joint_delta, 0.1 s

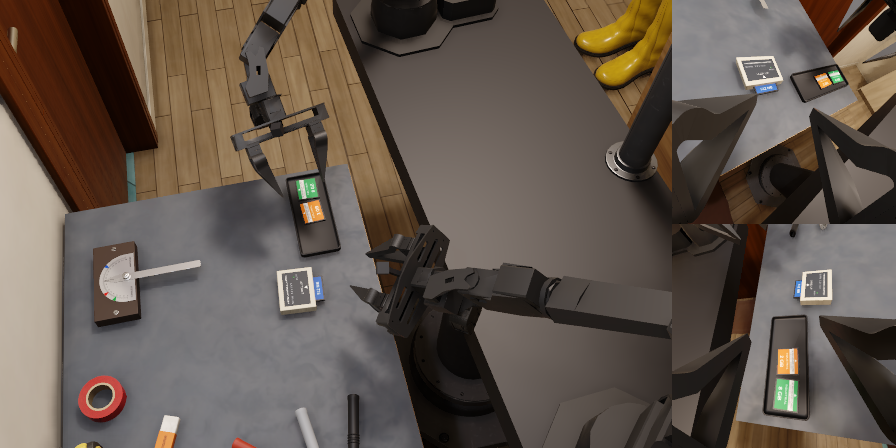R joints 39 23 92 59 52 88, 379 -33 100, -12 77 -63, 99 15 -1, 66. L joints 51 -8 135 110 -1 83, 326 149 99, 51 -60 -61, -65 -73 18, 51. Camera 474 613 979, -12 -53 -84, -96 27 -3

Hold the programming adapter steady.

R526535439429484604500 L547546460482397581500
